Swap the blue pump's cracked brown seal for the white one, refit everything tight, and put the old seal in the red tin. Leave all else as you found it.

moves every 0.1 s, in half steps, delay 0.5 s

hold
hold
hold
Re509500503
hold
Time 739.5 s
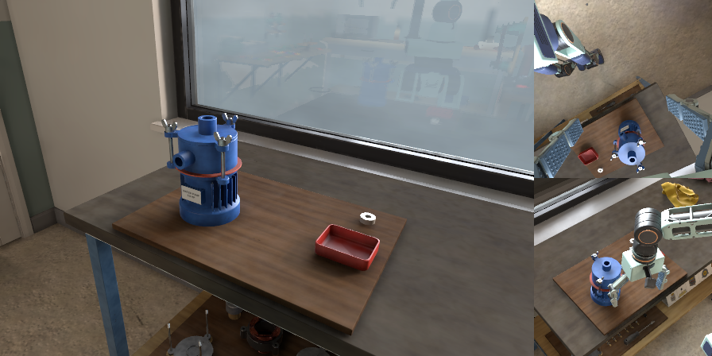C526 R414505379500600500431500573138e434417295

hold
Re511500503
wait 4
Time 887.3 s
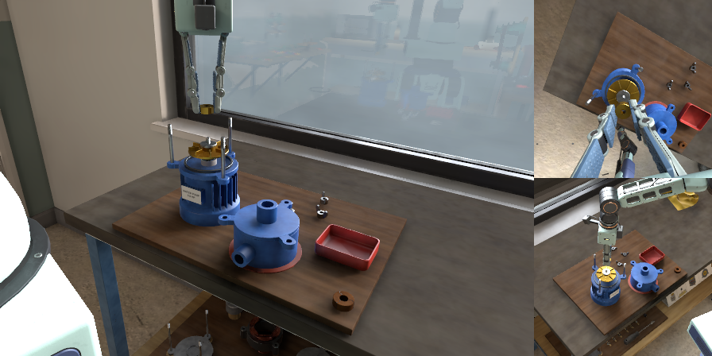C526 R474548422500600500597500525025e502453343

R499542501e507522513
R500548503e509524514
R500542500501500499500e506520511
R500534500e503514508
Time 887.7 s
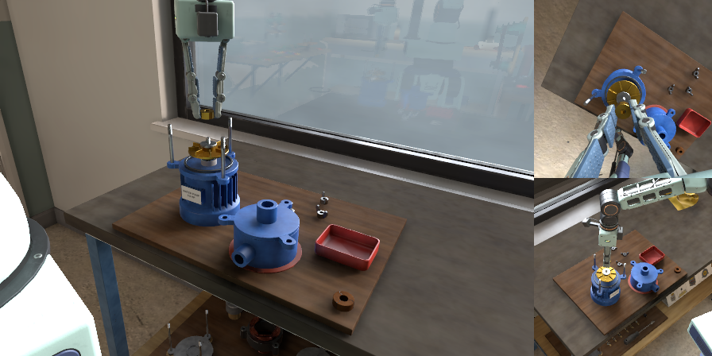C526 R474549422500600500596500527025e502453343

R499526501
hold
R500504500
hold
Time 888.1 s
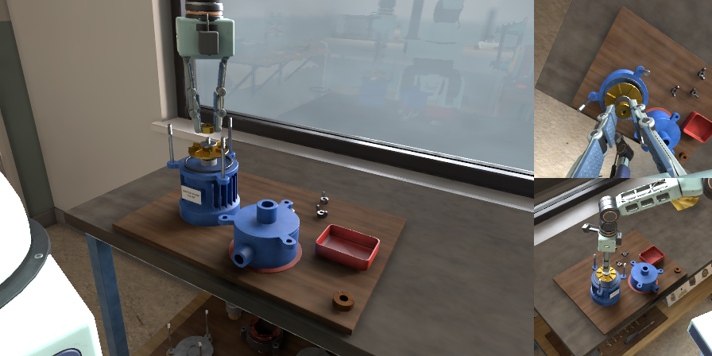C526 R474558422500600500596500527025e504458345

hold
R500504500500548500500
R500504500500594500500
R500504500500612500500
R500504500501614501500
R500504500501614501500
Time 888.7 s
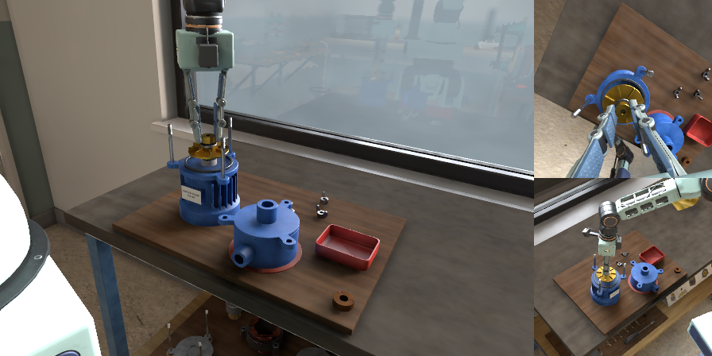C526 R474561422500600500596500526025e504459346

R500504500501614501500e473478502
R500504500501612501500
R499504499501616501500
R499504499501616501500
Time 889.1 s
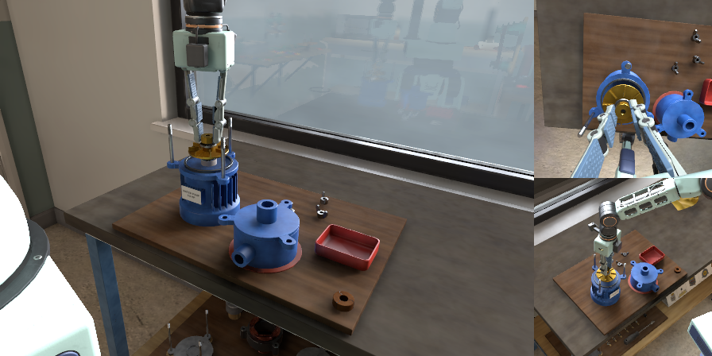C526 R474561422500600500592500462025e498453347

R499502499501616501500
R499502499501616501500
R499502499501614501500
R499502499501614501500
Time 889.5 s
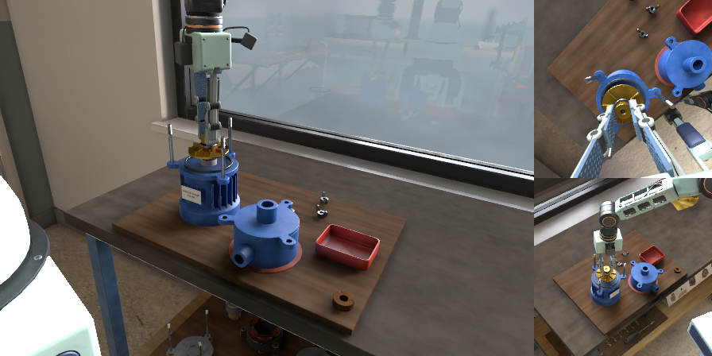C526 R475561422501600500532500405025e491448347

R499502499501612501500
R499502499501612501500
R497502500500610500500
R497502500500612500500
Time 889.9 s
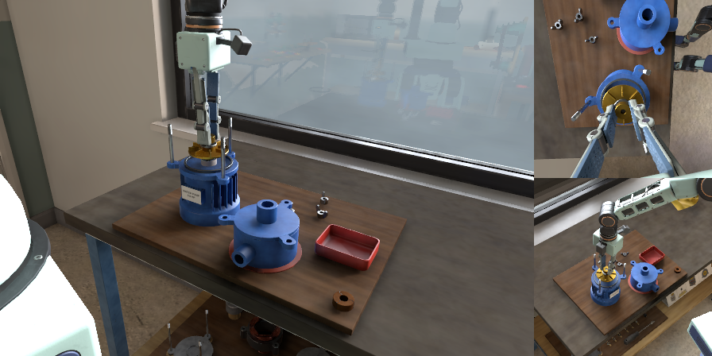C526 R475561422500600500448500414025e483444348

R497502500501614501500e473492505
R497502500501612501500
R497502500501612501500
R499500501501612501500
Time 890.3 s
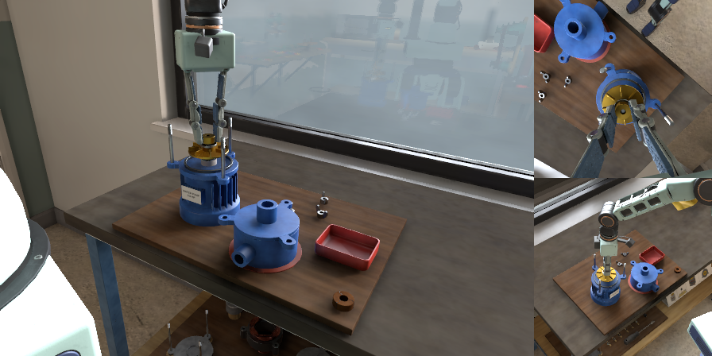C526 R475561422500600500402500482025e475441349

R499500501501612501500
R499500501501612501500
R499500501501614501500
R499500501501610501500
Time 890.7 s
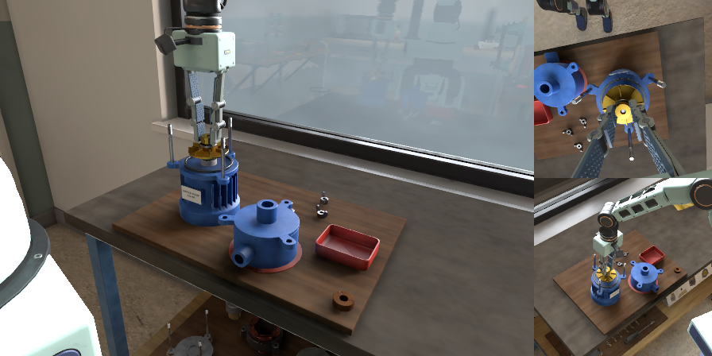C526 R474561422501600500422500563025e468440351

R499500501501612501500
R500500500501610501500
R500500500501612501500
R500500500501612501500
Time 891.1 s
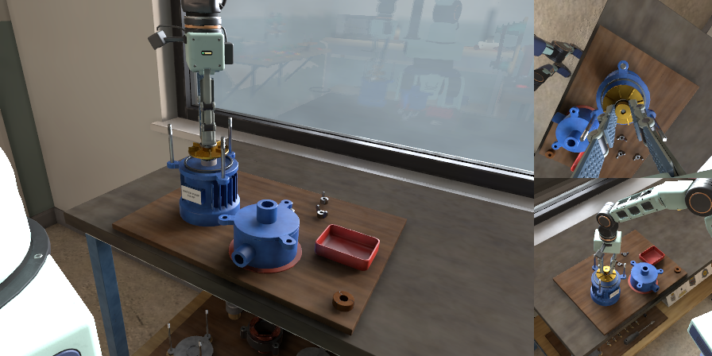C526 R474561422501600499496501600025e461439352

R500500500500604500500
R500500500500566500500
R500500500500520500510
R500500500500502500508
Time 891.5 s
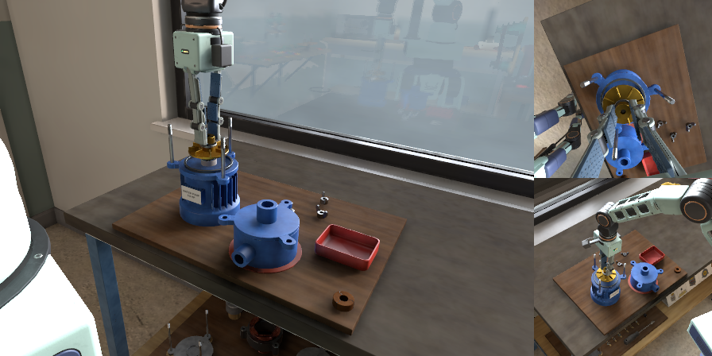C526 R474561422500600500580500560025e453440354

hold
hold
R500500500500490500505
R500500500501450499500
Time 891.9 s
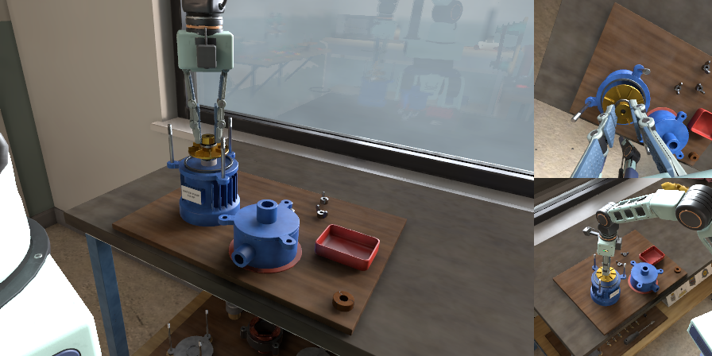C526 R475561422500600500599500515025e449441355

R500500500501406499500
R501500499500386500500
R500500500500382500500
R500500500500382500500e541498492
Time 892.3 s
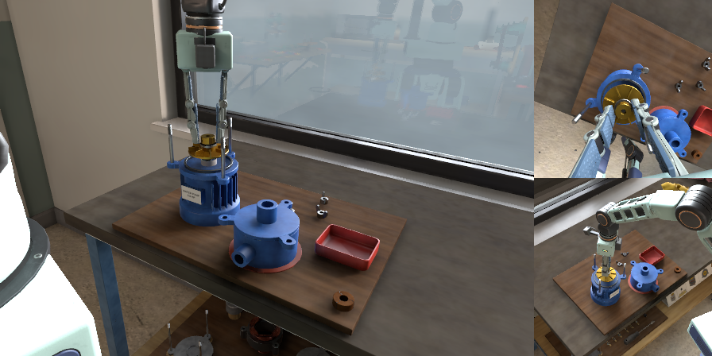C526 R474561422500600500599500515033e449441355

R500500500499384499500
R500498500500382500500
R500500500500382500500
R500500500500380500500
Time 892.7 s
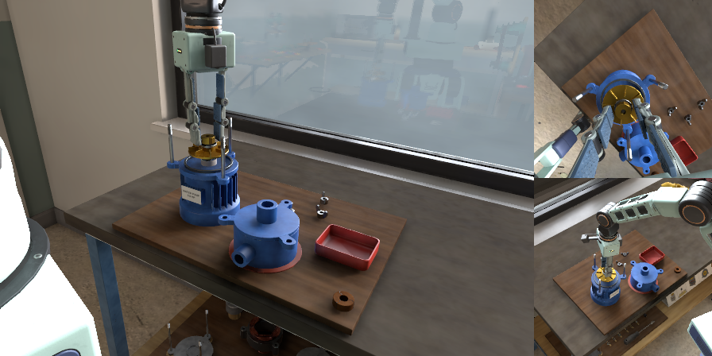C526 R474561422500600500565500576038e456439353

R500500500500380500500
R500500500500380500500
R501500499500382500500
R500502500500384500500
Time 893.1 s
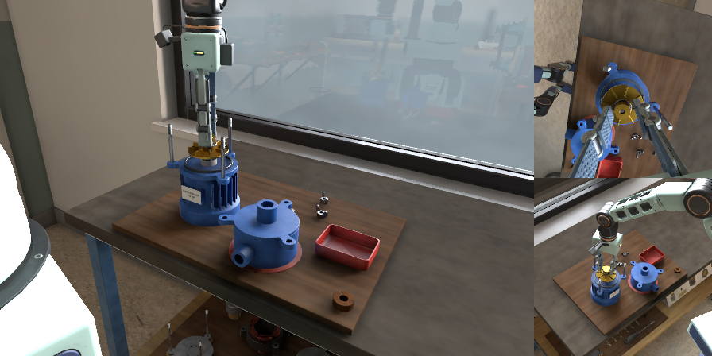C526 R474561422500600500483500599038e464439352

R500502500500382500500e541510492
R500500500501380499500
R501500499501380499500
R499500499499382499500
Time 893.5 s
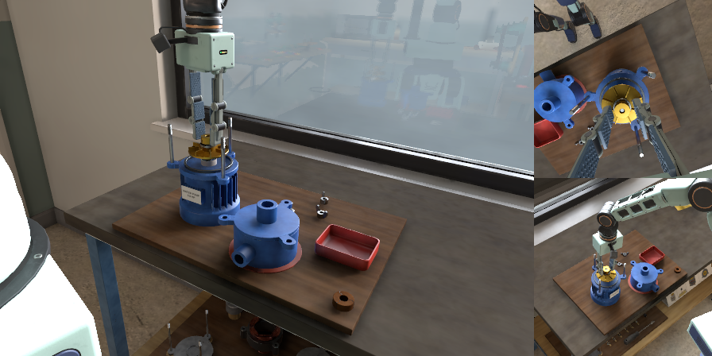C526 R474561422500600500407500537038e471440350

R500500500499382499500
R500500500500382500500
R500500500500382500500
R500500500500380500500e541522495
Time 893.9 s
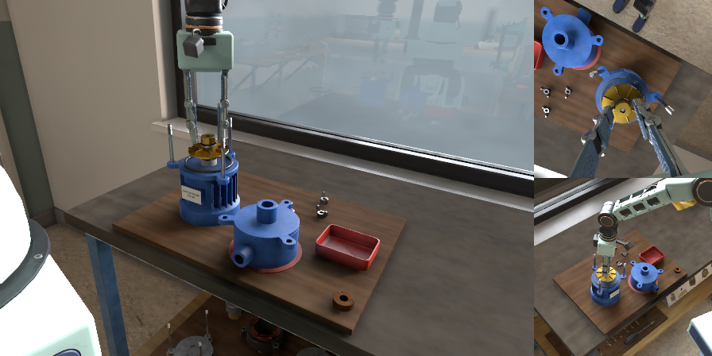C526 R474561422500600501408500460038e480443349

R500502500500382500500
R500502500500384500500
R499500499501382499500
R500500500501382499500
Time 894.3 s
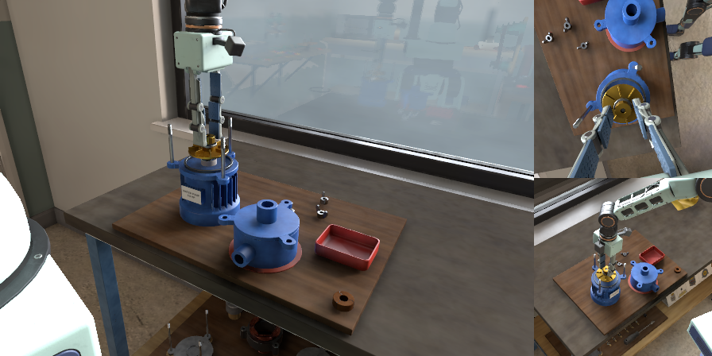C526 R474561422500600500474500404038e487446348

R500500500499382499500e537532497
R500500500499384499500
R500500500500392500477
R500500500500432500500
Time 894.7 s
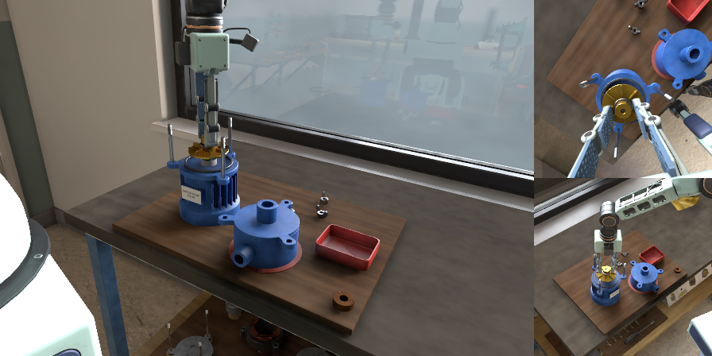C526 R474561422500600500568500426038e495451347

R500502500500476500500
hold
R499500499
hold
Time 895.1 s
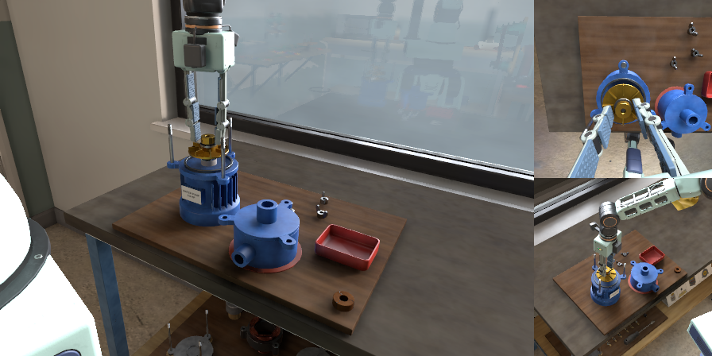C526 R474561422500600500600500494038e503457346

R499500499500500500500
hold
hold
R499500499500550500500
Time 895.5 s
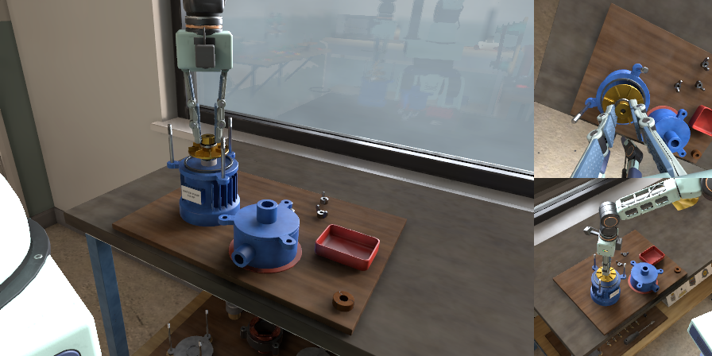C526 R474561422500600500599500515025e503458346

R499500499500600500500
R499500499501616501500
R499500499501620501500
R499500499501620501500e472478503
R499500499500618503500
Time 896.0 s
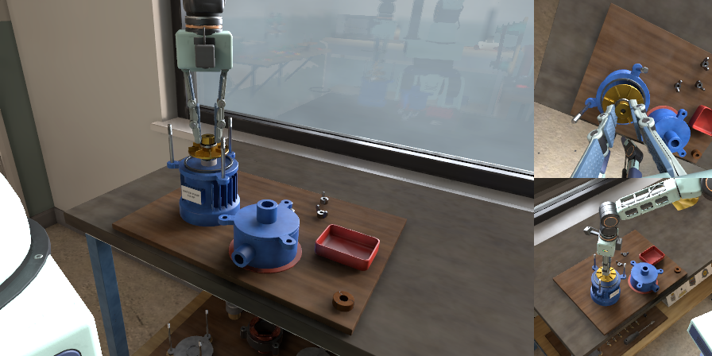C526 R474561422500600500600500510025e502457346

R499500499500618503500
R499500499501620501500
R497500500500618500500
R497500500501620501500
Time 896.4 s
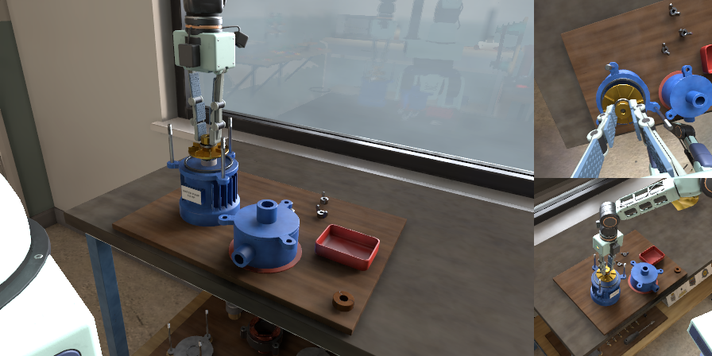C526 R474561422501600500571500429025e495451347

R497500500501620501500
R499500501500620500500
R499500501500620500500
R499500501501616501500
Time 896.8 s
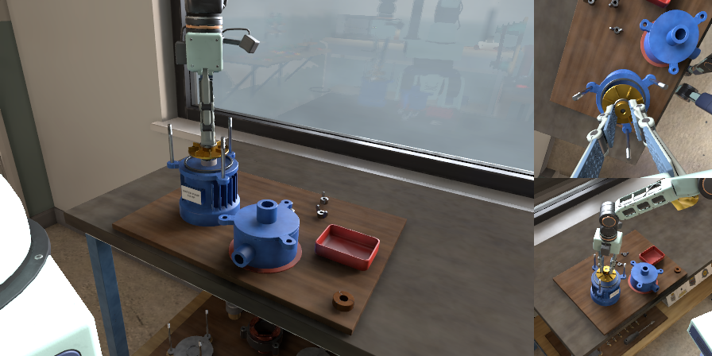C526 R475561422500600500490500401025e487446348

R499500501501618501500
R499500501501620501500
R499500501501618501500
R500500500501618501500
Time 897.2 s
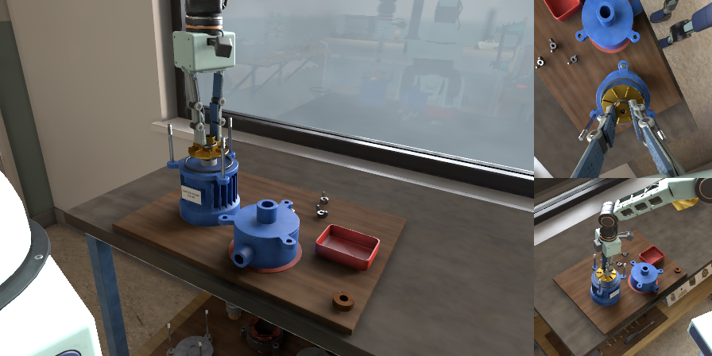C526 R474561422500600500415500447025e479443349

R500500500501616501500
R500500500501618501500e473496505
R500500500501620501500
R500500500501616501500
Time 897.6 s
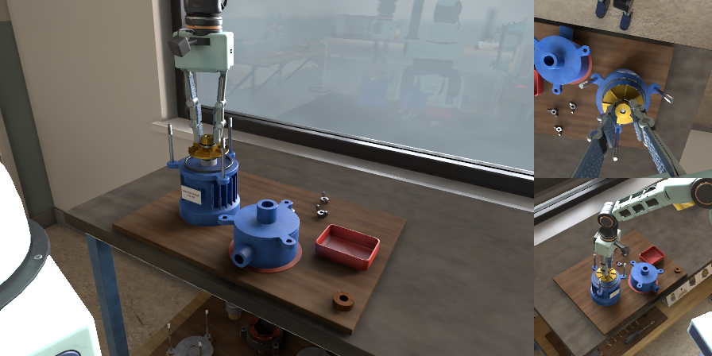C526 R474562422500600500406501533025e470440351

R500500500501618501500
R500500500501620501500
R500500500501618501500
R500500500500616500500
